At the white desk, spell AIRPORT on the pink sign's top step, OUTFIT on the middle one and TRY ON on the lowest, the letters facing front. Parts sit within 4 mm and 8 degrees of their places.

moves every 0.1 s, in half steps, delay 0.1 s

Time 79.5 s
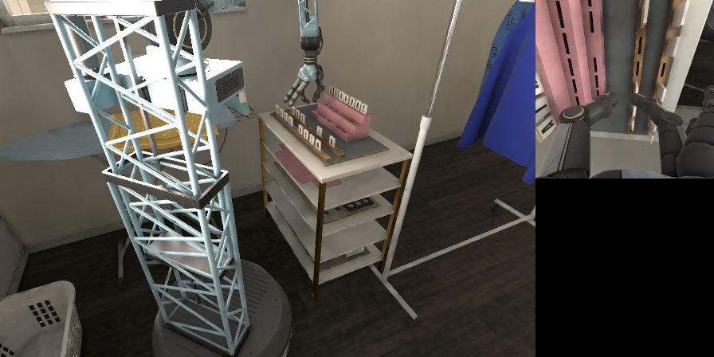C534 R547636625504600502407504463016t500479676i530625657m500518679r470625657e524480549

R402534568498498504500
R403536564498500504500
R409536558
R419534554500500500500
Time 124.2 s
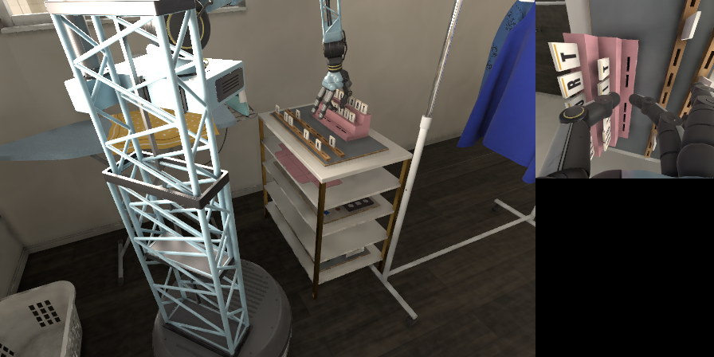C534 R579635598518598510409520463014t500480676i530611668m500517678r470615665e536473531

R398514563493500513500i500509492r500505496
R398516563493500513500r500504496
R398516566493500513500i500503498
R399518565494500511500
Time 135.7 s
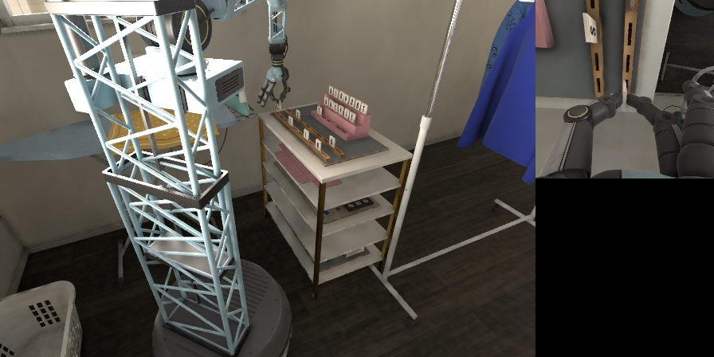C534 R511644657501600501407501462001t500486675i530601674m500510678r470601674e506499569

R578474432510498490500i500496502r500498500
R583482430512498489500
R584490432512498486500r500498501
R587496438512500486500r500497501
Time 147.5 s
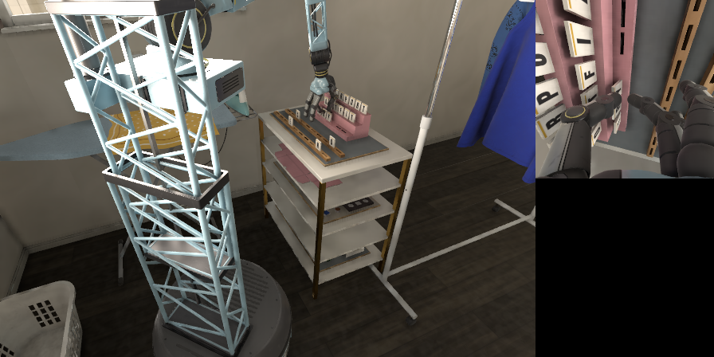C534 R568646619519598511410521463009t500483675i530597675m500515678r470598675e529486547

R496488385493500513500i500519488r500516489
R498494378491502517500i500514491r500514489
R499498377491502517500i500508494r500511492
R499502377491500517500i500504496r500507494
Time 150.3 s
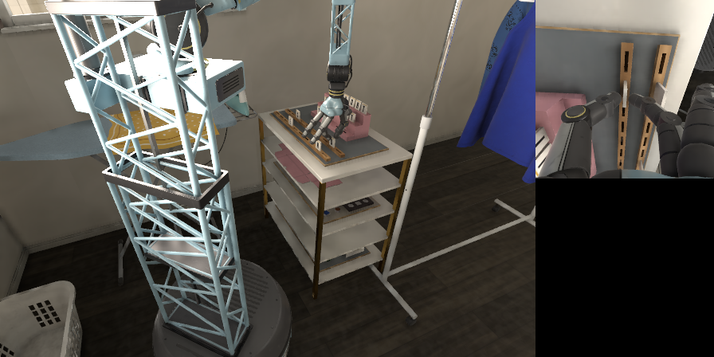C534 R568653560500600500407500462009t500483676i530619662m500516678r470625657e549479514

R499510501t500506500m500495500
Rt500506500m500495500
R500502500t500502499m500497499r500500501
Rt500504497i500503497m500492496r500496504
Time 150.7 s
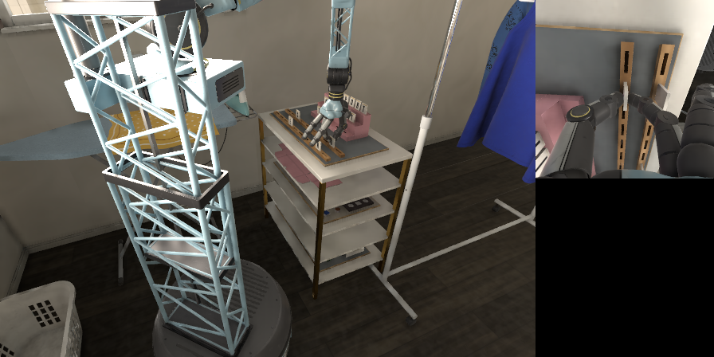C534 R568655561500600500407500462002t500487677i530619662m500513679r470625657e550481515

Rt500506496i500499501m500487494r500493506
Rt500507496i500495504r500493506
Rt500508497i500494504r500492506
R500498500i500494505r500492506
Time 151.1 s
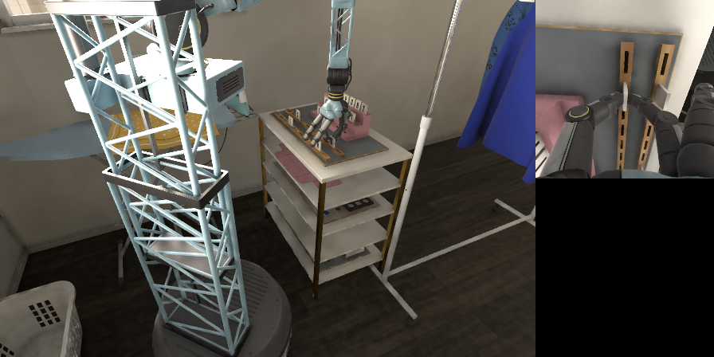C534 R568655561500600500407500462001t500487675i530615665m500512678r470618662e550481515

R500490500i500494504r500492506
R500480500i500492505r500492505
R500464500m500488495r500492505
R501454504i500495503r500492505
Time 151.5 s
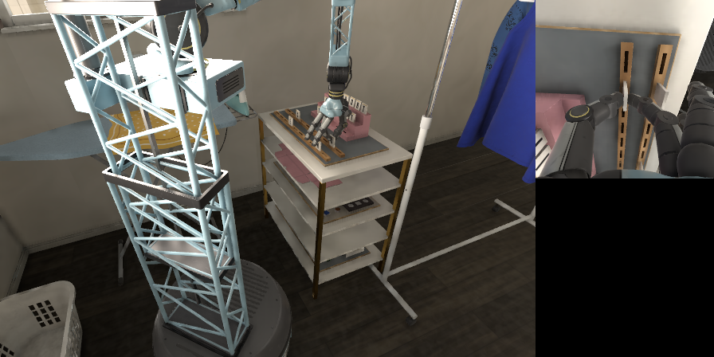C534 R568653560500600500407500462001t500488676i530607671m500512678r470609669e549480515

R508452526503500497500i500495502r500492505
R514460550506500495500
R523472580513500488500i500496502r500496502
R528484597519498482500i500495502
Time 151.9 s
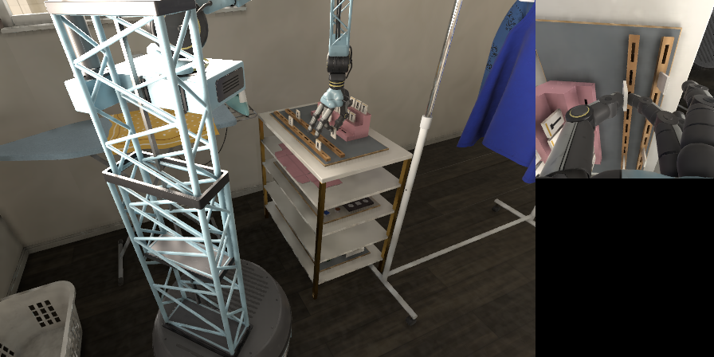C534 R569644567503600503407504462001t500488676i530600674m500512678r470600674e547474514

R531494606523498478500i500494503
R532504607525498477500r500498501
R531514600520498478500
R526524586516498482500
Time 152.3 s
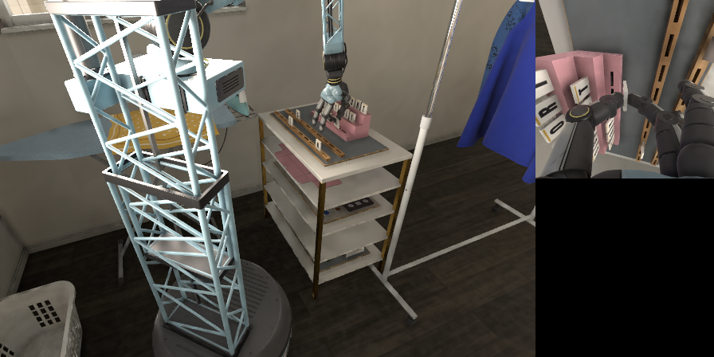C534 R576644588516597518410522463001t500488676i530595676m500512678r470598675e539473527

R519526559
R512526530
R507516510
R501508501501498499500
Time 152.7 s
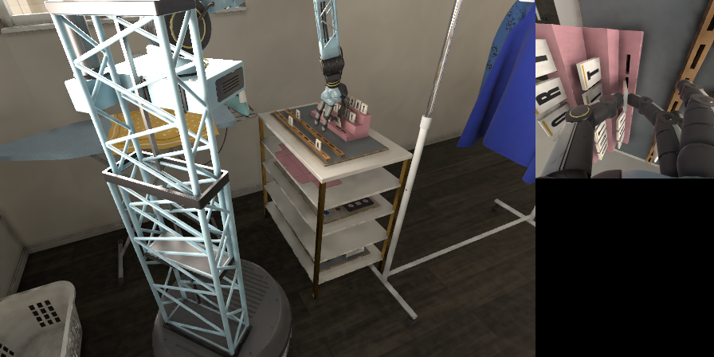C534 R579648599522595523411529464001t500488676i530594677m500512678r470597676e533480539

hold
hold
hold
hold
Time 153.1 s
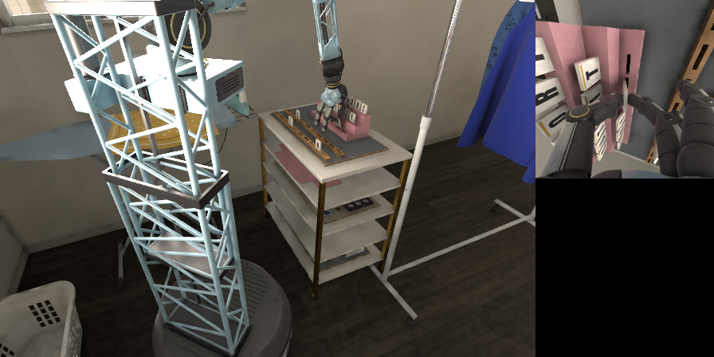C534 R579649599522595524412530463001t500488676i530594677m500512678r470597676e532481541

R499502499
R496504496
R495506494
R495508494
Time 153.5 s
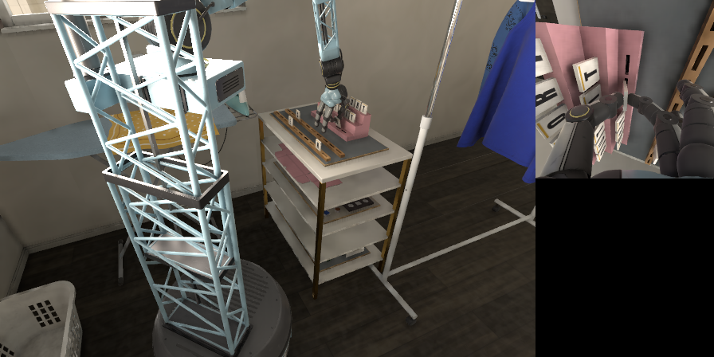C534 R579649599522595524412530463001t500488676i530594677m500512678r470597676e532481541

R497508491497500503500
R504506493494502505500
R511504503484504507500
R508506514477506505500t500505498m500490496
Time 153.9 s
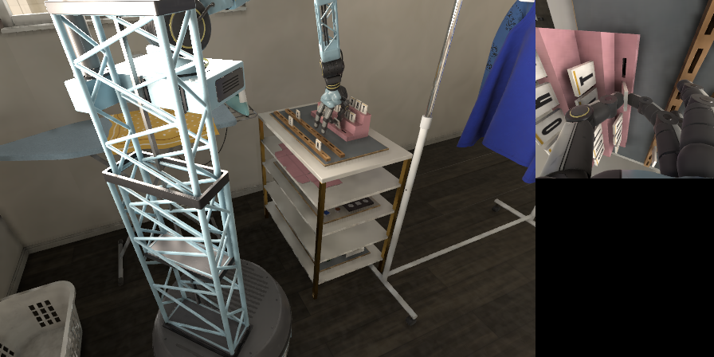C534 R579651597520596521411527463001t500488676i530594677m500512678r470597676e534482539

R501506516480506502500t500502499m500497499
R496502507t500499500m500501500
R496500498
Rt500499500m500501500
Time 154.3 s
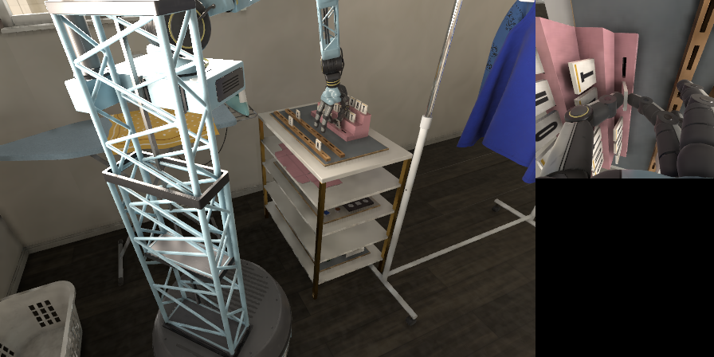C534 R579652599519598510409521463003t500486676i530594677m500513678r470597676e537486538

Rm500501500
Rt500498500m500502500
hold
Rt500498500
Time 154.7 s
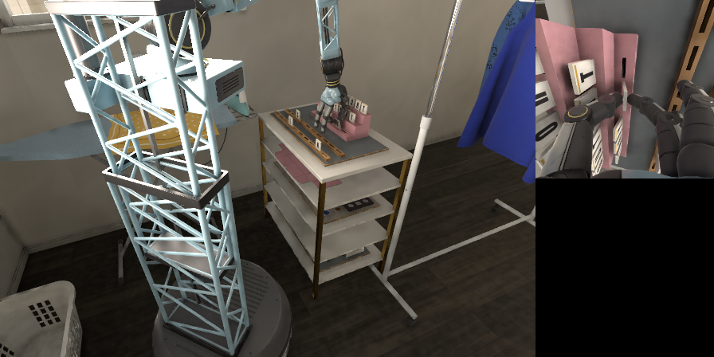C534 R579652599519598510409522464006t500485676i530594677m500514678r470597676e537486538

R499496499t500499499
R496488498
R494476497
R490464495
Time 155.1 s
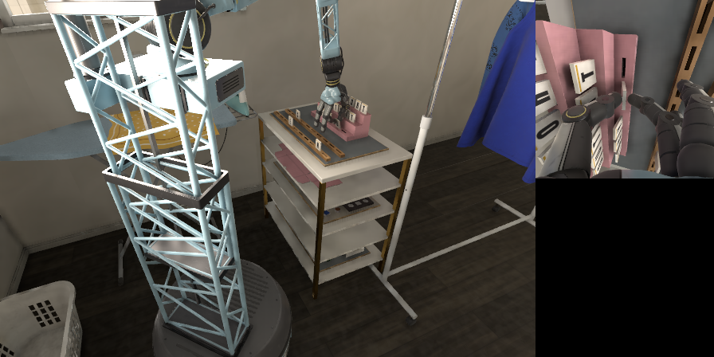C534 R579651599519598510409522464008t500483676i530594677m500515678r470597676e536485538

R484460483t500497501i500507497m500503500r500506497
R471462461498500504500t500496501i500517491r500516491
R459472437496500507500i500523486r500521487
R450482418494500511500t500498500i500520486r500517488
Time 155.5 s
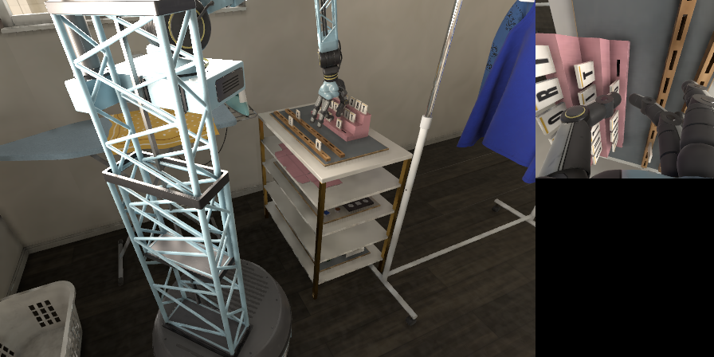C534 R575644595519598510409521463012t500482676i530601674m500517678r470603673e534477536

R443494408492500515500r500511491
R442500403492500518500i500508493r500509492
R444506402491500520500i500505496r500508493
R445512404490500518500i500504497r500505496
